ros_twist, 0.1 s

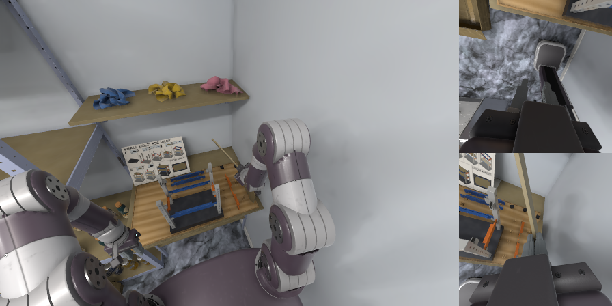R 480 -242 387, 78 -11 -62, 24 -86 46, 5. L 298 277 272, -16 -6 -98, 0 -100 6, 31. Base. Camera 21 -26 987, 68 -23 -69, -32 -95 0

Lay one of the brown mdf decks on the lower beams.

right_twist: {linear: {x: -0.018, y: 0.150, z: 0.072}, angular: {x: -0.65, y: -0.45, z: 0.71}}
right_gripper: {position: 0.000}
left_twist: {linear: {x: 0.000, y: 0.000, z: 0.000}, angular: {x: 0.00, y: 0.00, z: 0.00}}
left_gripper: {position: 0.031}
cmd_vel: {linear: {x: 0.000, y: 0.000}, angular: {z: 0.00}}
